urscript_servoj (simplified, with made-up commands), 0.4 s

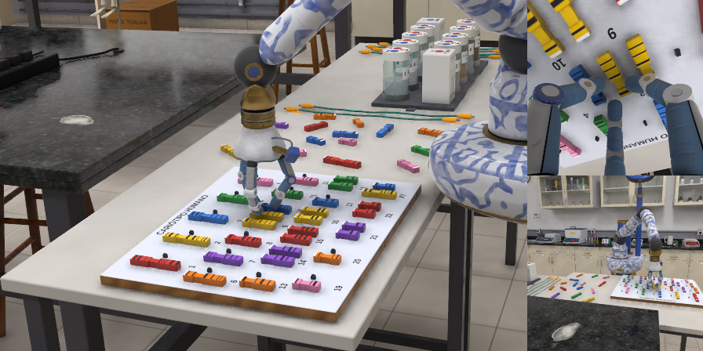R joints -54 47 -25 92 24 47 -13, 476 302 900, 1 0 -100, 85 53 1, 26, tips 0 -21 146, 18 11 146, -18 10 146. Torso joints 578. Base. Camera -128 1631 1506, 38 -85 -35, -92 -39 -5
servoj([-0.9411, 0.8116, -0.4444, 1.6028, 0.4267, 0.8174, -0.2305])
rq_move(209)
set_thumb([0.000, -0.021, 0.146])
set_index([0.018, 0.011, 0.146])
set_middle([-0.018, 0.010, 0.146])
set_torso([0.578])
set_base([0.000, 0.000, 0.0000])

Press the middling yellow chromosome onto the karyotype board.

servoj([-0.9008, 0.7923, -0.3779, 1.5900, 0.3572, 0.8245, -0.4375])
rq_move(248)
set_thumb([0.000, -0.011, 0.145])
set_index([0.007, 0.004, 0.144])
set_middle([-0.007, 0.004, 0.144])
set_base([0.000, 0.000, -0.0002])
